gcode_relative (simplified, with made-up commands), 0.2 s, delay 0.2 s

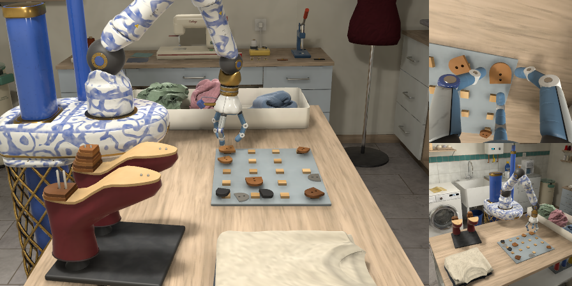R 411 94 61, -7 0 -100, 34 94 -3, 58, tips 0 -37 147, 32 19 147, -32 19 146. Base. Camera 424 -1460 637, -3 93 -36, 100 3 -2

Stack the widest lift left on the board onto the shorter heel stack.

G91 G1 X0.2 Y0.1 Z-6.8 A-0.4 B-0.3 C0.0 S58.4
